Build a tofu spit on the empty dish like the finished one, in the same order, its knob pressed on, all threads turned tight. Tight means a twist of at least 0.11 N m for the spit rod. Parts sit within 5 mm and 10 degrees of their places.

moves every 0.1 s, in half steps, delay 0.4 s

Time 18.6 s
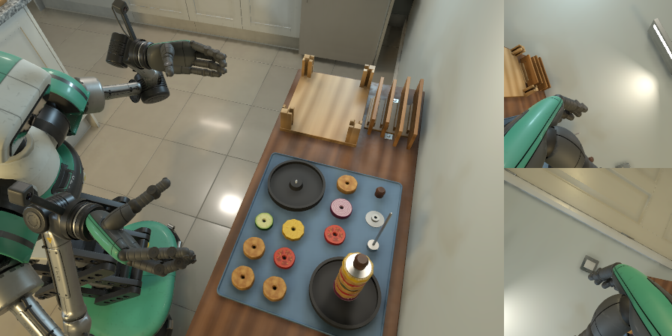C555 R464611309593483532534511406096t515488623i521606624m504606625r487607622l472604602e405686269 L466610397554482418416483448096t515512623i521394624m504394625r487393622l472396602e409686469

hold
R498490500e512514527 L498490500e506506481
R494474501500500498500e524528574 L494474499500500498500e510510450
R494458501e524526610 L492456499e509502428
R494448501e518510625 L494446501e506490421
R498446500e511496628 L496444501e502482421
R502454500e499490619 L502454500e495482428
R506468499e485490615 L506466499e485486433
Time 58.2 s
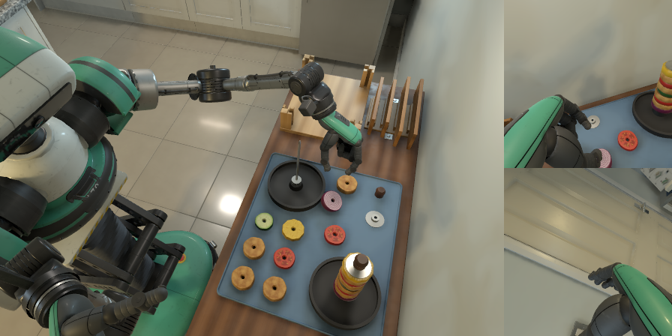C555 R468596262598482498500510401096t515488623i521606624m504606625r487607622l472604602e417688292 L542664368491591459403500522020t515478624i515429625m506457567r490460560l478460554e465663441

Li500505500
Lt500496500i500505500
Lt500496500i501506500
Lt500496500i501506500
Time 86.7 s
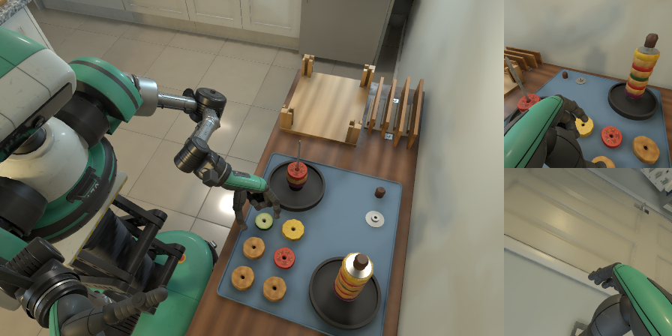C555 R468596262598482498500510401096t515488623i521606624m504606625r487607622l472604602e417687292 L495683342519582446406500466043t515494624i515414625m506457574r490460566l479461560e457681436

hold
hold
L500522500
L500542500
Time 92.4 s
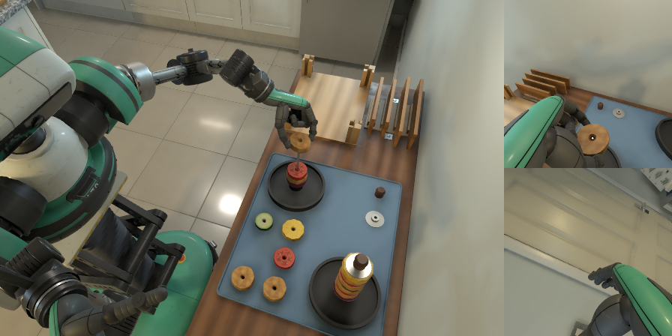C555 R468596262598482498500510401096t515488623i521606624m504606625r487607622l472604602e417688292 L521659384519582446406500466028t515484624i515426625m506456564r490458557l478459552e449665462

L498550500
L498524500
hold
hold
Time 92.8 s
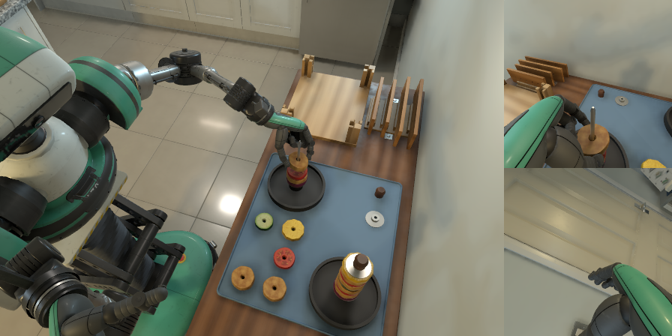C555 R468596262598482498500510401096t515488623i521606624m504606625r487607622l472604602e417687292 L521678384519582446406500466028t515484624i515426625m506456564r490458557l478459552e441668467

hold
Le498528486
L500498498e494556471
Le493568459
Le492568453
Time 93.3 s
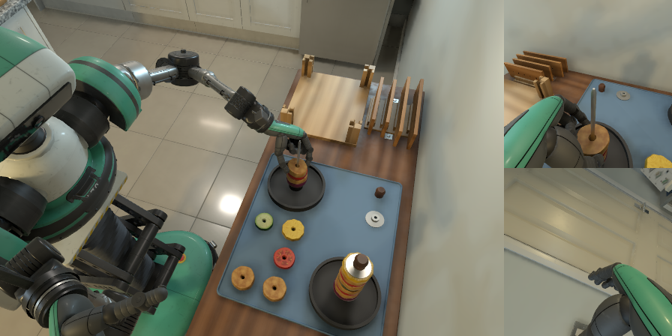C555 R468596262598482498500510401096t515488623i521606624m504606625r487607622l472604602e417687292 L521683384519582446406500466028t515484624i515426625m506456564r490458557l478459552e439669468

Le489566449
L500498498e491562445
Le490558441
Le491546447
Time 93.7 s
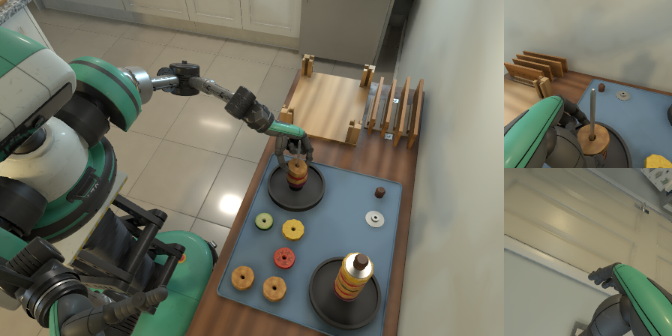C555 R468596262598482498500510401096t515488623i521606624m504606625r487607622l472604602e417687292 L521683384519582446406500466028t515484624i515426625m506456564r490458557l478459552e438678463

hold
hold
hold
L499500504t500496500i500504500
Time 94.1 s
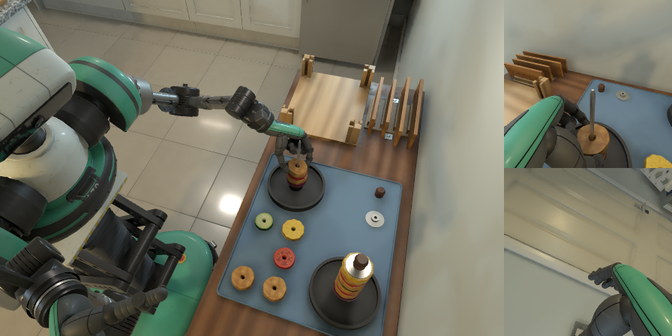C555 R468596262598482498500510401096t515488623i521606624m504606625r487607622l472604602e417688292 L521683384519582446406499466028t515484624i515426625m506456564r490458557l478459552e436691451

L497498510t500499500i500501500
L493492523t500501500i500499500
L484482534t500502500i500498500
L461470541t500502500i500498500
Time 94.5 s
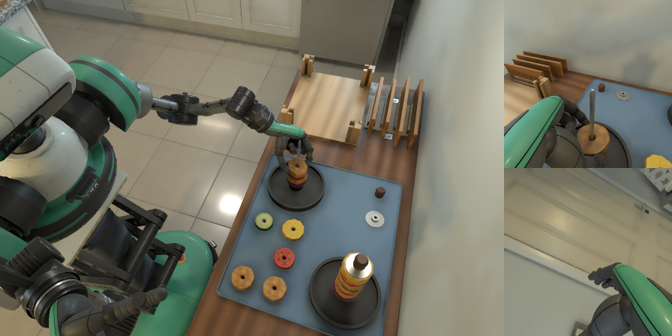C555 R468596262598482498500510401096t515488623i521606624m504606625r487607622l472604602e417688292 L521683384519582446406500466028t515484624i515426625m506456564r490458557l478459552e436694448

L440464538t500506500i500493500m500501503r500500502l500501502
L433464499t500504500i500493500m500500506l500501504
L437466452500498500500m500500506r500501506
L455466417500494500500m500500506r500500504l500500503
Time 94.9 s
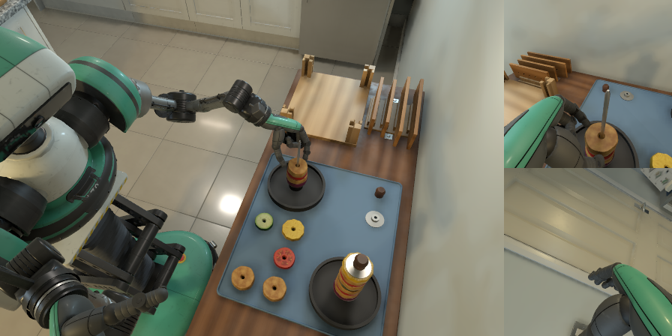C555 R468596262598482498500510401096t515488623i521606624m504606625r487607622l472604602e417688292 L518681389520582446406500466031t515486624i515424625m506456564r490458557l478459552e433693450

L471466405500492500500r500500503
L479480400500492500500m500500503r500500502l501500502
L477502402500492502500r500500502
L477538418500490502500r500500502
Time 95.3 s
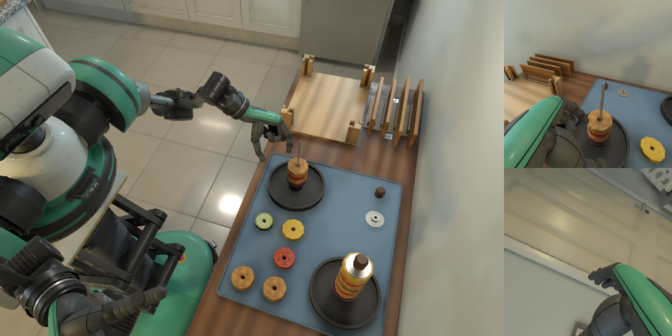C555 R468596262598482498500510401096t515488623i521606624m504606625r487607622l472604602e417688292 L505674386521582446407500464038t515490624i515417625m506456570r490459562l478460556e431693452

L480570438500490500500l500501501
L482592458500490500500r500501501e466528500
L484596474498490500500e461524511
L488578483r500501501l501500501
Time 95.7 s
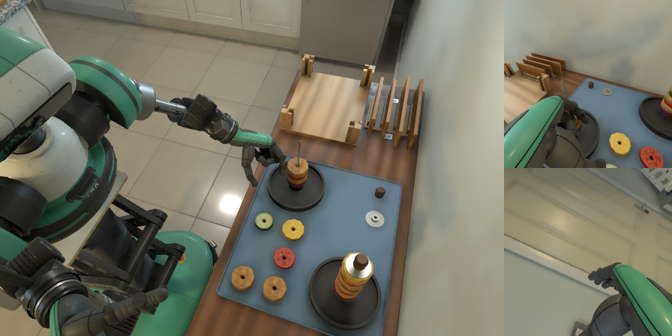C555 R468596262598482498500511401096t515488623i521606624m504606625r487607622l472604602e417687292 L501672365524582448409500458038t515490624i515417625m506456574r490459564l478460558e445691440

L492554489500496500500
L497526494
hold
hold
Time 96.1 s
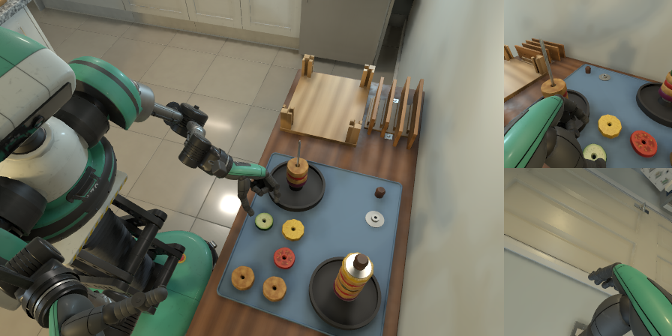C555 R468596262598482498500510401096t515488623i521606624m504606625r487607622l472604602e417687292 L498690357528582450413500451038t515490624i515417625m506456574r490460566l478461559e440696438

hold
hold
hold
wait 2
L500520500
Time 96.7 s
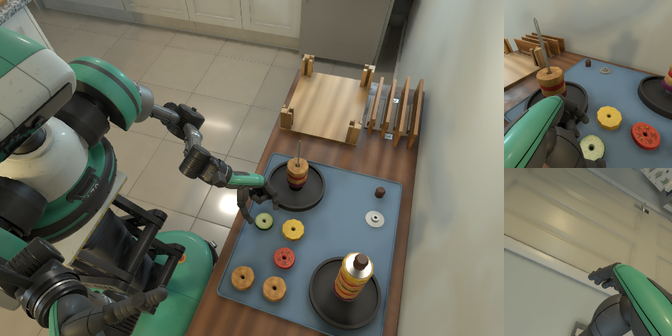C555 R468596262598482498500510401096t515488623i521606624m504606625r487607622l472604602e417688292 L497695356528582450413500450038t515490624i515417625m506456574r490460566l479461560e437698438

L500542500
L500550500
L500542500
L498524500
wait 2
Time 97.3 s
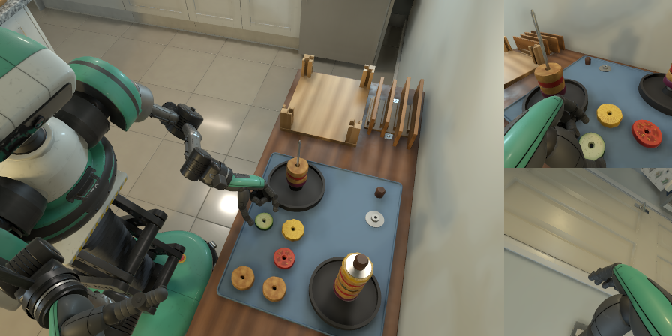C555 R468596262598482498500511401096t515488623i521606624m504606625r487607622l472604602e417688292 L497700356528582450413500450038t515490624i515417625m506456574r490460566l479461560e435699440

L500500500
hold
hold
Lt499495500i500505500
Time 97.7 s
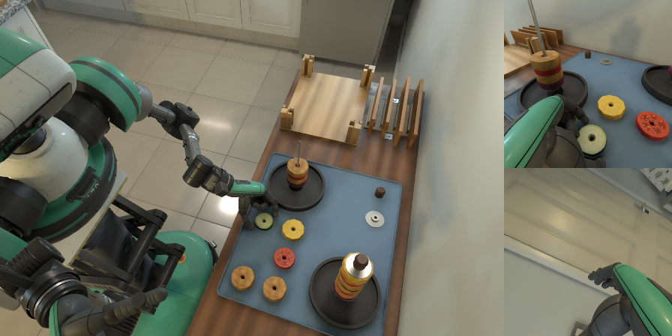C555 R468596262598482498500510401096t515488623i521606624m504606625r487607622l472604602e417688292 L497705356528582450413500450038t515490624i515417625m506456574r490460566l479461560e433699441

hold
Lt500495500i500505500
Lt500496500i500505500
Lt500497500i500505500
Lt500501500i500501500
Lt501497500i501504500m500500499r500500499l500500499
Lt501493499i501507499m500500497r500500497l500500497
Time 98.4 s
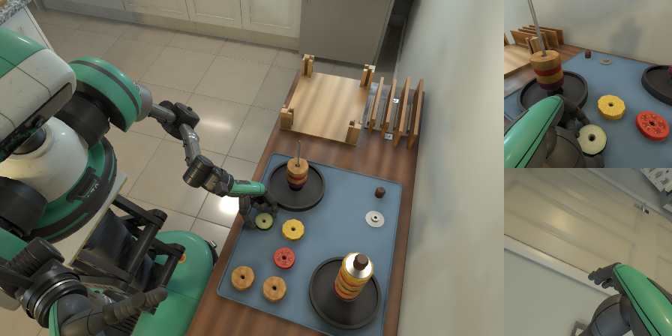C555 R468596262598482498500510401096t515488623i521606624m504606625r487607622l472604602e417688292 L497705356528582450413500450031t515485624i515422625m506456574r490460566l479461560e433699441

L502486498
L506464497t500491499i500507499m500500497r500500497l501500497e521494489
L523442489500502500500m500500497r500500497e539490475
L546430478500504500500m500500497r500500497l501499498e553486457
L552420479500506500500i501507499m500500497r500500497l500500498e559480454
L538404495500510500500e554472469
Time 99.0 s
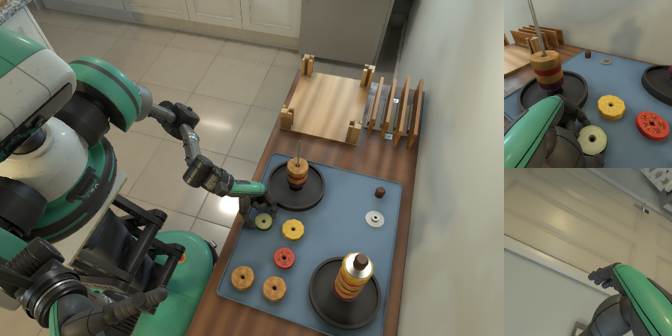C555 R468596262598482498500510401096t515488623i521606624m504606625r487607622l472604602e417688292 L497705356528582450413500450028t515484624i515425625m506456572r490460564l479461557e433699441

L520394512500512500500t501493499m500500497r500499498l500499498e550468481
L505390522500514498500e547464488
L502392530500512498500e543462490
L505394536500512500500t500493499m500499499r500499499e541458493
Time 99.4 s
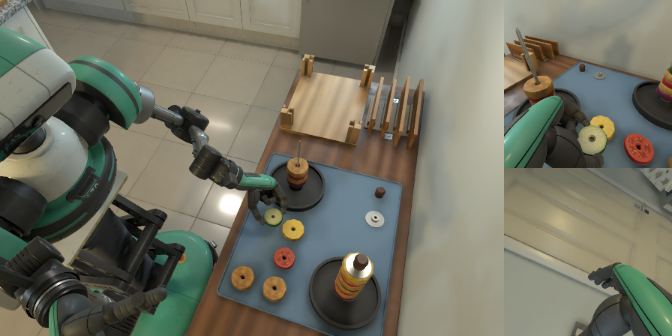C555 R468596262598482498500511401096t515488623i521606624m504606625r487607622l472604602e417687292 L505691353527582449412500452027t515483624i515425625m506456568r490460560l479460555e443696433

L514404549500510500500
L525424569500506500500e525456533
L537446586e510448575
L548466593500502500500e494452590
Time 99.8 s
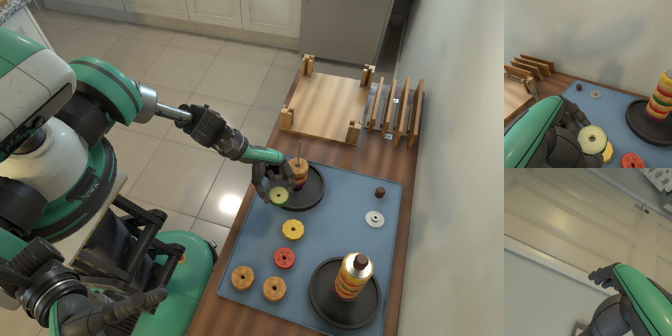C555 R468596262598482498500510401096t515488623i521606624m504606625r487607622l472604602e417688292 L507668356523582447408500461027t515483624i515425625m506456565r490459559l479459553e453689430

L549482582e485472567
L542498561
L529504537
hold
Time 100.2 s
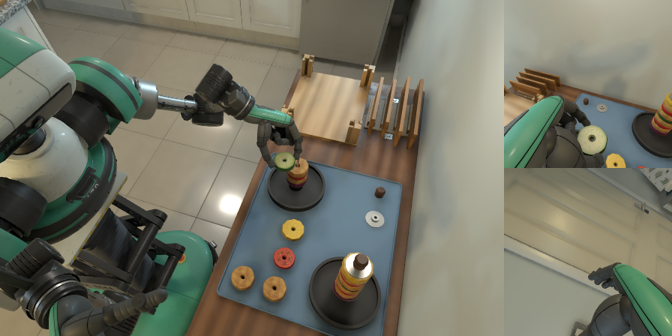C555 R468596262598482498500511401096t515488623i521606624m504606625r487607622l472604602e417688292 L512652370520582446406500465028t515483624i515425625m506455564r490459558l479459553e458679437

hold
L498498500
hold
L500506500
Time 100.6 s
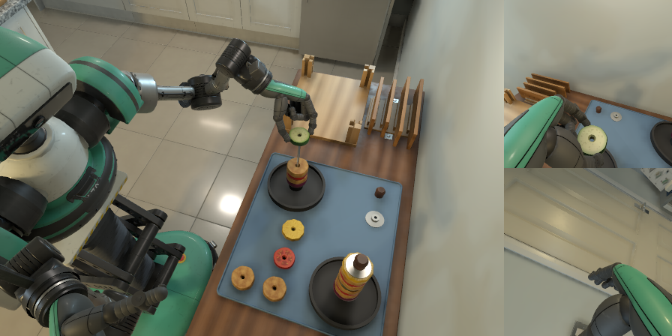C555 R468596262598482498500510401096t515488623i521606624m504606625r487607622l472604602e418688292 L520650383519582446406500466028t515483624i515425625m506455564r490459558l479459553e455676447

L500516498
L500526498
L498530500
L498544500
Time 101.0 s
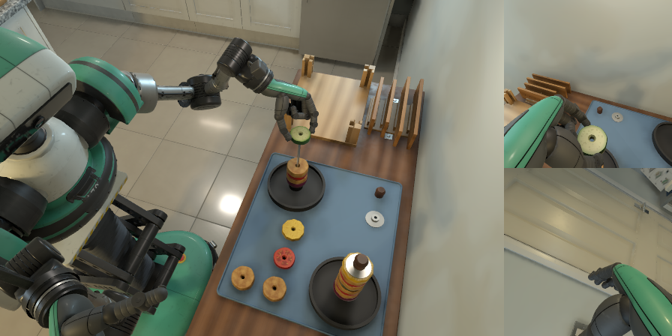C555 R468596262598482498500510401096t515488623i521606624m504606625r487607622l472604602e418688292 L520650384519582446406500466028t515483624i515425625m506455564r490459558l479459553e455676447

L500566500
L500582500
L500588500
L500576500
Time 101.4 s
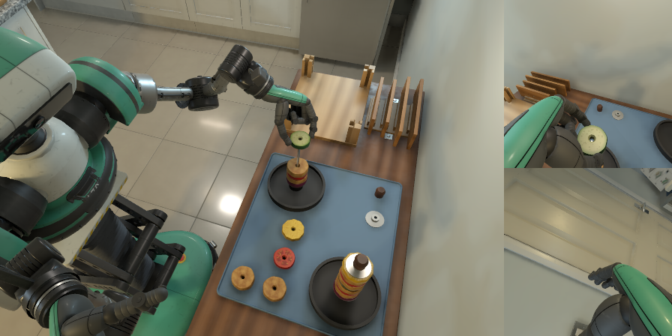C555 R468596262598482498500510401096t515488623i521606624m504606625r487607622l472604602e418688292 L520655384519582446406500466028t515483624i515425625m506455564r490459558l479459553e452679448

L500556500
L498532500
hold
hold
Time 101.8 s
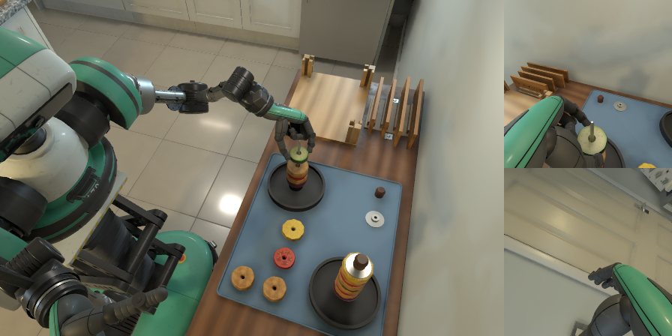C555 R468596262598482498500510401096t515488623i521606624m504606625r487607622l472604602e418688292 L521671384519582446406500466028t515483624i515425625m506455564r490459558l479459553e443686451

L500500500
hold
hold
L499500504t500495500i500505500r500499499
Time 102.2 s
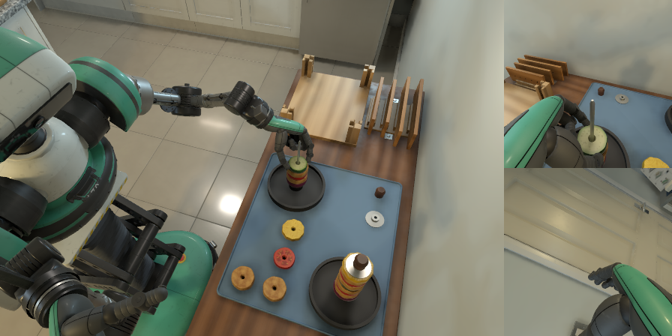C555 R468596262598482498500510401096t515488623i521606624m504606625r487607622l472604602e418687292 L521679384520582446406500466028t515483624i515425625m506455564r490459558l479459553e438689452

L497496510t500498500i500502500r500499500
L491488523t500501500i500499500r500501500
L487474536r500501500
L486442528500502500500t499502500i500498500
L489416508t500507500i500493500m500501504r500500503l500501502
L497404476500504500500t500509500i500490500m500500506r500500504l500500503
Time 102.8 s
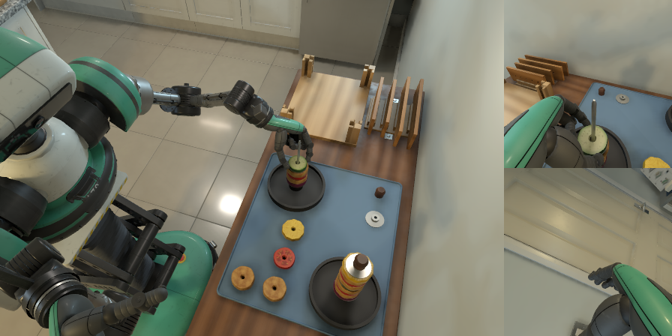C555 R468596262598482498500511401096t515488623i521606624m504606625r487607622l472604602e418688292 L520679384520582446406500466028t516483624i515424626m506455564r490458558l479459553e438689453

L501408447500506502500m500500506l500501503
L492428424500506500500m500501505r500500502
L476454408500506500500m500501504r500500502l500500502
L461488402500508500500l500500502e538490449
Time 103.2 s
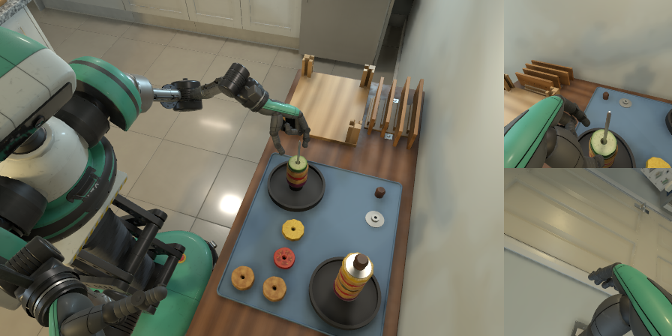C555 R468595263598482498500510401096t515488623i521606624m504606625r487607622l472604602e418688292 L518668389519582446406500467033t515486624i515421626m506456565r490459558l479459553e440685455

L453516403500508500500r500500502e522504453
L449536406498506500500r500500502l500500502e510518456
L450544410498506500500
L450550414500506500500r500500502l501500501
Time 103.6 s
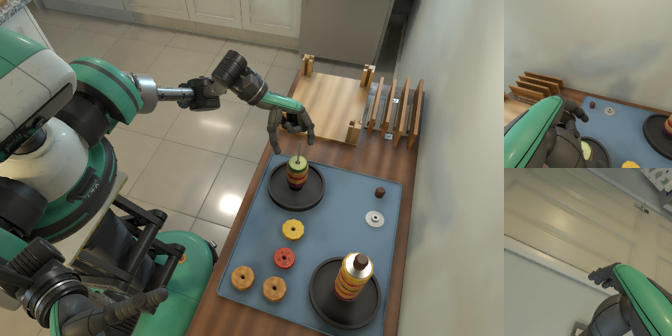C555 R469596262598482498500511401096t515488623i521606624m504606625r487607622l472604602e418688292 L516653375517582445404500471043t515493624i515414625m506457573r490459562l478460556e456677445

L451560418500506500500r500501501l501501501
L451568422500506500500
L454572425498506500500
L454576429498504500500
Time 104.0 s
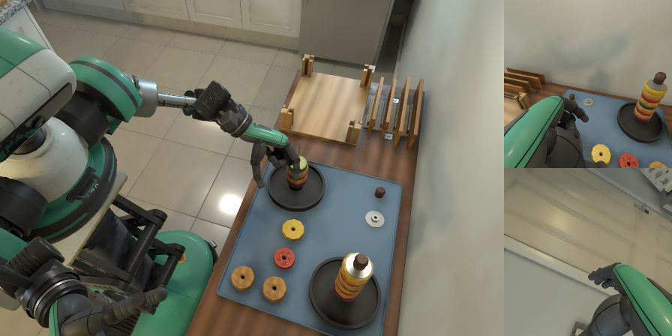C555 R468596262598482498500511401096t515488623i521606624m504606625r487607622l472604602e418688292 L506659355514582444403500475043t515493624i515414625m506457574r490459565l478460559e459679435

L455578431500504500500
L457578431500504500500e480526472
L459574435500504500500
L465558448
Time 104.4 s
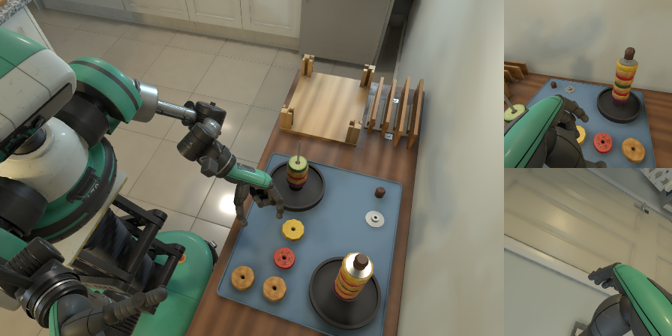C555 R468596262598482498500511401096t515488623i521606624m504606625r487607622l472604602e418687292 L496673338512582444402500479043t515493624i515414625m506457574r490460566l479461560e457686427

L475540465500502500500
L487520481
L495506495498502500500
L500500500
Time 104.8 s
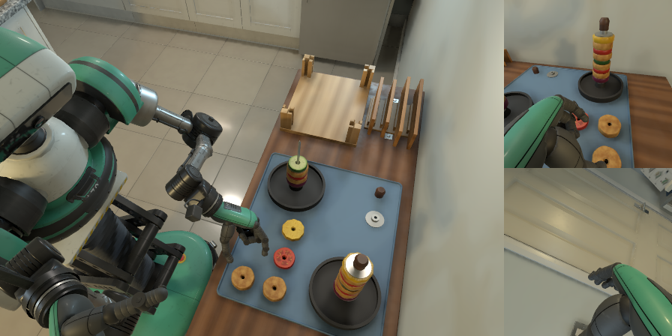C555 R468596262598482498500511401096t515488623i521606624m504606625r487607622l472604602e417687292 L487689323510582444402500481043t515493624i515414625m506457574r490460566l479461560e452692421

hold
L500502502
L502520502
L502540500
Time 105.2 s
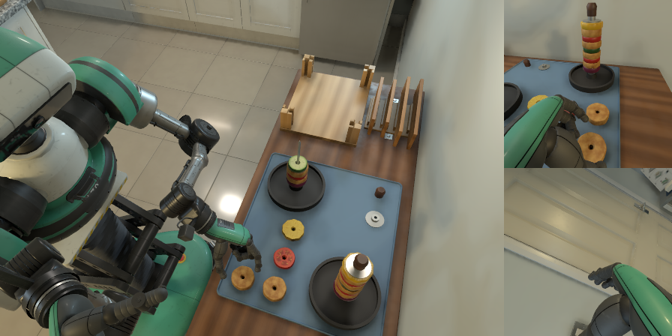C555 R468596262598482498500511401096t515488623i521606624m504606625r487607622l472604602e417688292 L483695318510582443402500483043t515493624i515414625m506457574r490460566l479461560e450694418

L500550500
L500544500e492506515
L500524500
hold
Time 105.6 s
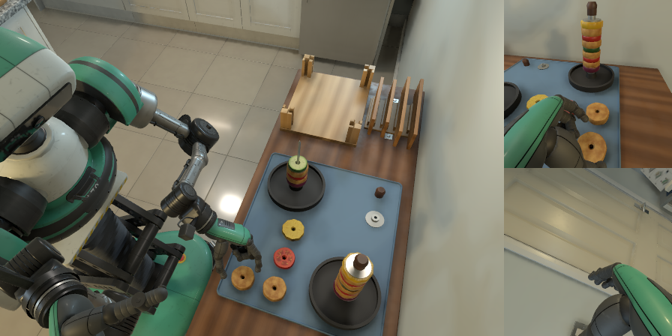C555 R468596262598482498500511401096t515488623i521606624m504606625r487607622l472604602e417687292 L484696318510582443401500483043t515493624i515414625m506457574r490460566l479461560e450695419

hold
L498500502t500497500i500502500
Lt500495500i500505500
L500500500t500495500
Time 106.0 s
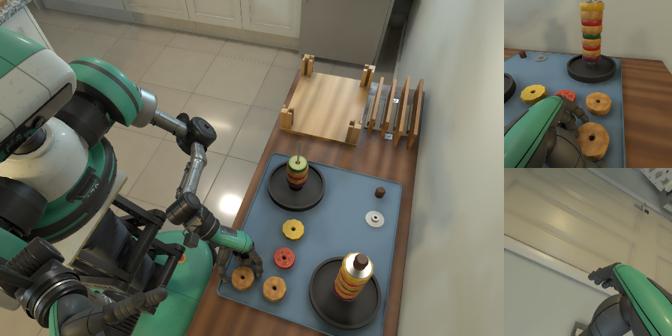C555 R468596262598482498500510401096t515488623i521606624m504606625r487607622l472604602e418688292 L484705318510582443401500483043t515493624i515414625m506457574r490460566l479461560e448696422

Lt500496500i500505500
Lt500496500i500505500
Li500501500
Lt500498500i500503500
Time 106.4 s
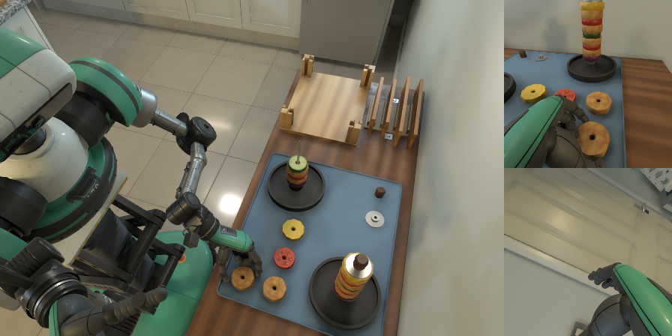C555 R468596262598482498500510401096t515488623i521606624m504606625r487607622l472604602e418688292 L484705319510582443401500483038t515490624i515417625m506457574r490460566l479461560e448696422

Lt501494500i501507500m500500498r500499498l500500498
L500496500m500500497r500500497
L503478504t500492499i500508499m500500497l501500497
L505456509t500492499i500508499m500500497r500500497
L518440528t500492499m500500497r500500497l501500497
L530432546m500500497r500500497
L538430560e523470537
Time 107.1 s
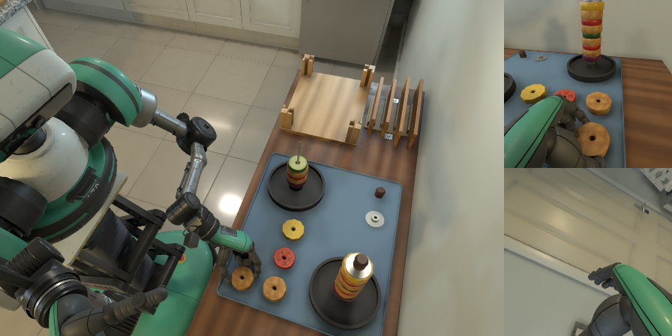C555 R468596262598482498500510401096t515488623i521606624m504606625r487607622l472604602e418688292 L484705318510582443401500483033t515487625i515421626m506456572r490460564l479461558e448696422

L541430565m500500497r499499498l500499498e522466542
L541428567e519466540
L539426566e517468536
L537424564m500499499r500499499l500499499e518466530
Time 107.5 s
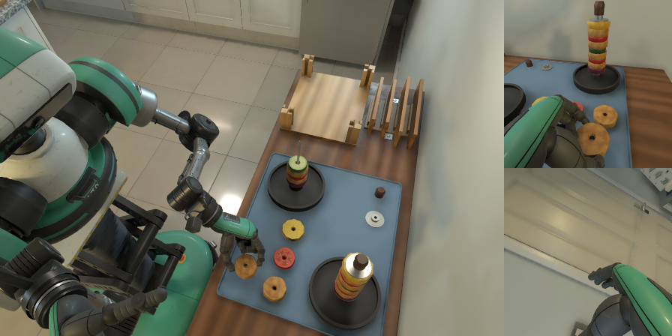C555 R468596262598482498500511401096t515488623i521606624m504606625r487607622l472604602e418688292 L487694324510582443401500483032t515486624i515422625m506456568r491460561l479461555e451694423

L536422562e518464528
L537424564t500492499i501508499r500499499
L537426566
L540432571
